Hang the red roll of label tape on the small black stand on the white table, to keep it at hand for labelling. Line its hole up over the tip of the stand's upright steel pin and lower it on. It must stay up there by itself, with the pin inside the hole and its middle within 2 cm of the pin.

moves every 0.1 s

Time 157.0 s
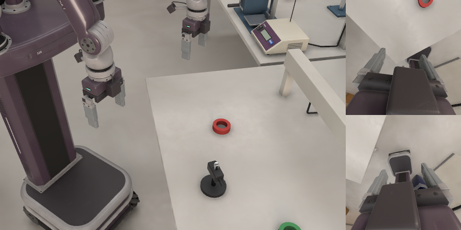C543 R459667429500600500443500418094e423550443 L520673519499600500443500418094e486555526

R499499500 L499499500
L502504495499500498500
L507511487497500495500
L512520478495500492500
L517528470493500490500
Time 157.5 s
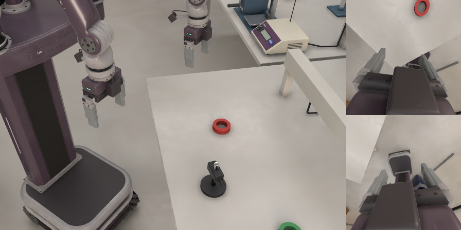C543 R459667429500600500443500418094e423550443 L523678514505600497443500418094e488559524

L519533465491500488500
L520534464491500487500
L520534466492500486500
L520534467492500486500
L518535468491500487500
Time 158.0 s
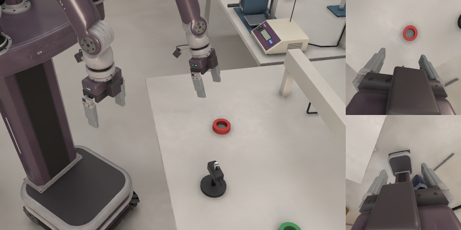C543 R459667429500600500443500418094e423550443 L534697497525595483444501417094e487580518

L517537469490500487500
L515536475491500488500
L512531481494500491500
L508525488496500494500
L505519493
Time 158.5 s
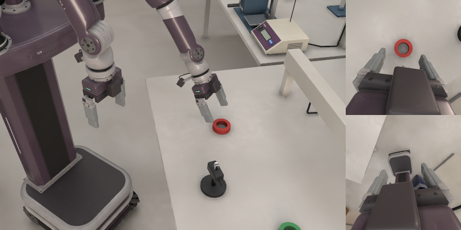C543 R459667429500600500443500418094e423550443 L541715485540588473444500417094e478610518

L502510496
L501504498
hold
hold
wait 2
L499498500
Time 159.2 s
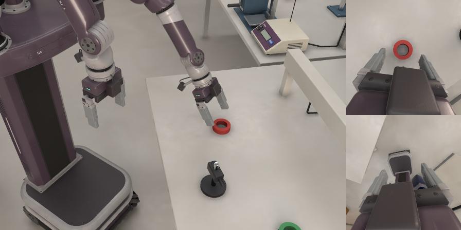C543 R459667429500600500443500418094e423550443 L542718484541587472444500417094e477614518

L498497501
hold
hold
hold
L503508498
L507516496500501500500
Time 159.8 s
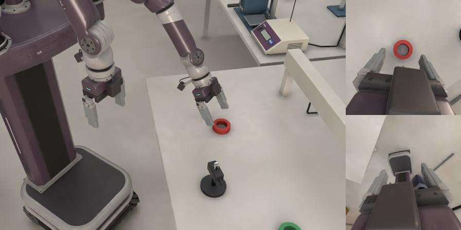C543 R459667429500600500443500418094e423550443 L542719484541587472444500417094e478615518

L508519495
L507516496
L505511496
L503506497
hold
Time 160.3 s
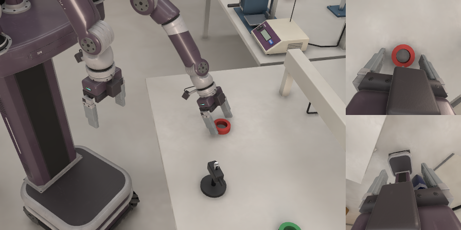C543 R459667429500600500443500418094e423550443 L546726482541587472443500418094e482623516

hold
hold
L500499500500500500460
L499499500500500500460
L499499501500500500460
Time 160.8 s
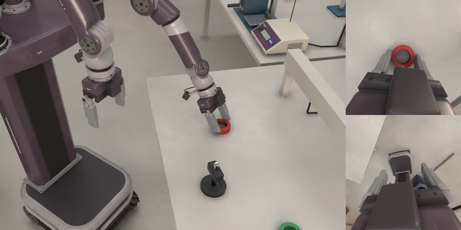C543 R459667429500600500443500418094e423550443 L546727482541587472443500418063e482623516

L499499501500500499460
L499499500500500499490
L499499500500500500490
L499499500500500500490
hold
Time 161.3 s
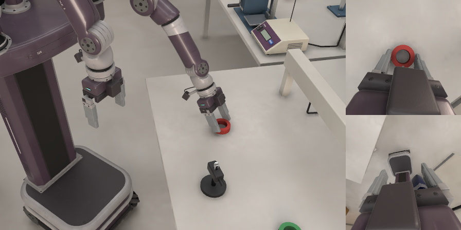C543 R459667429500600500443500418094e423550443 L546727482541587472443500418063e481623516

hold
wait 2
L499490499
L498480496
L497471488
L495468480
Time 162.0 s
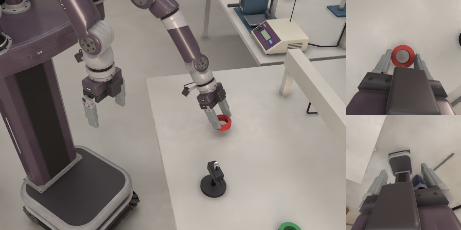C543 R459667429500600500443500418094e423550443 L546718478542586472443500418063e481617514

L493467470
L492467463
L490470458500500501500
L490474456
L489478454
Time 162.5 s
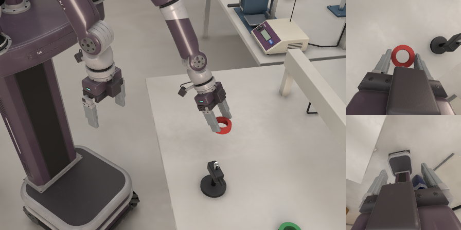C543 R459667429500600500443500418094e423550443 L542704458541587472443500418063e484599501

L490480453499500500500
L490483453
L491485455
L491488457500500500500
L492490459
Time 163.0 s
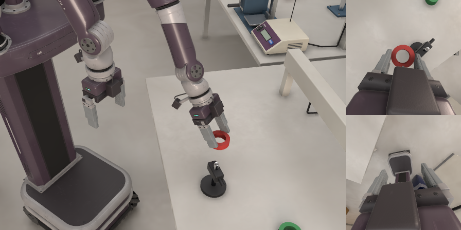C543 R459667429500600500443500418094e423550443 L537698438541587472444500417063e485591482

L492491461
L493492462
L493496466
L494498474
L496499483
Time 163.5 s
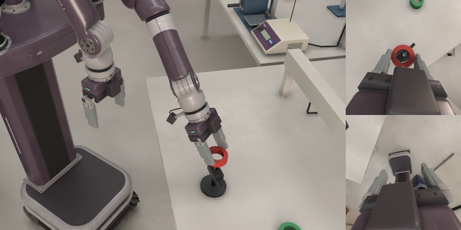C543 R458667429500600500443500418094e423550443 L534696419541587472444501417063e479597475

hold
L499498499
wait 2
L499499501
hold
L500503501
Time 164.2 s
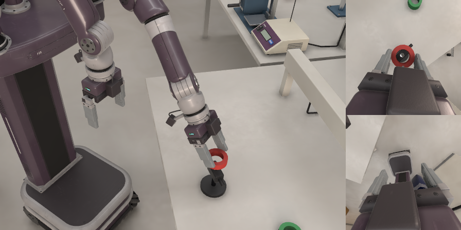C543 R458667429500600500443500418094e423550443 L534696417542586472444500417063e478599474

L500507501
L500511501
L500512501
L500512501
L500509501
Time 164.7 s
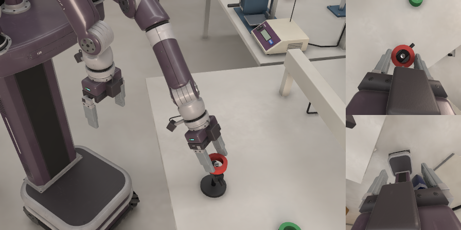C543 R459667429500600500443500418094e423550443 L534702417541587472444500417063e478605474

L499507501
L499504501
L499502501
hold
hold
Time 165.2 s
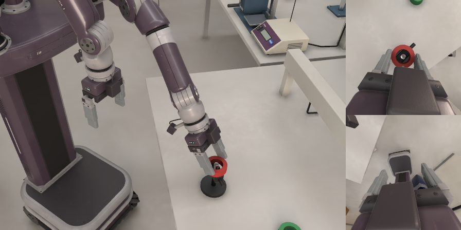C543 R458667429500600500443500418094e423550443 L534704417542586472444500417063e479607474

L499500501500500501531
hold
L499499501500500500500
hold
L499496501
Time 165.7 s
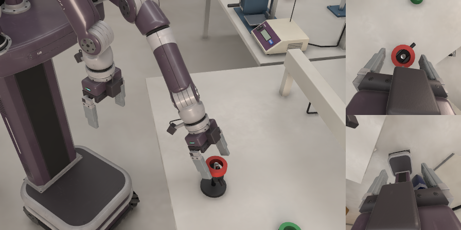C543 R459667429500600500443500418094e423550443 L534704417541587472444500417094e479607474

L499489501
L498480502
L496469505
L493461508
L489457513
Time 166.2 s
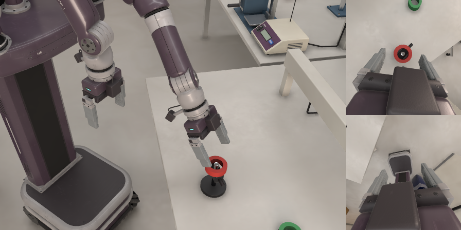C543 R459667429500600500443500418094e423550443 L533691419541586471444500417094e478595475

L485459518
L482467521
L483476521
L485484518
L489491513
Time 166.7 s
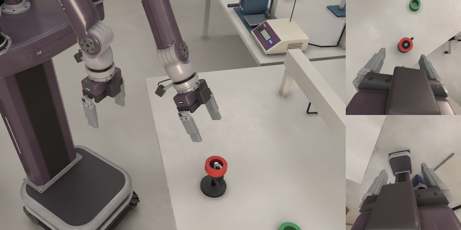C543 R458667429500600500443500418094e423550443 L526677427541586471443500418094e474574479

L494497508
L497499504
hold
hold
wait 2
L498500502
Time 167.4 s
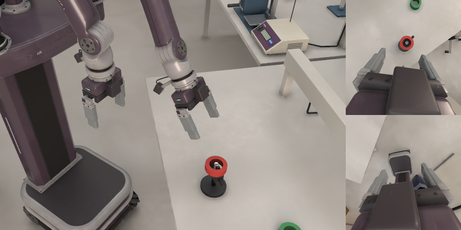C543 R459667429500600500443500418094e423550443 L525677429541587472444500417094e474572480

L498500503
hold
hold
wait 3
L499500501
hold
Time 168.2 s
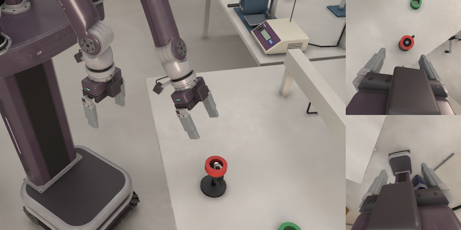C543 R458667429500600500443500418094e423550443 L524677429541587472444500417094e474572480

hold
hold
hold
hold
L499499501
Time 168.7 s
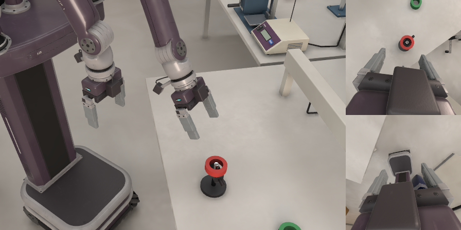C543 R459667429500600500443500418094e423550443 L524677429541587472444500417094e474572480

hold
hold
hold
hold
hold
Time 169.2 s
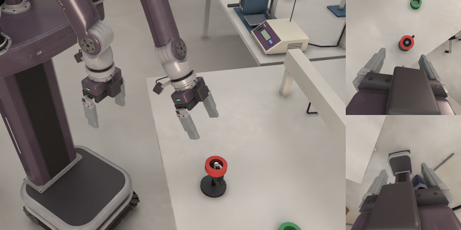C543 R459667429500600500443500418094e423550443 L524677429541587472444500417094e474572480

done
